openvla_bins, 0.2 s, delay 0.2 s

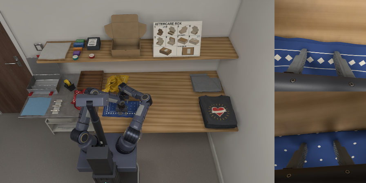R -134 108 2080, 3 68 73, 100 2 -6, 54. L -142 221 1982, 3 63 77, -100 -2 6, 54. Base. Camera 2449, -3 -66 -75

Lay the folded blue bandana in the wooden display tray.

128 130 130 128 128 128 126 128 129 129 128 128 128 126 128 128 128
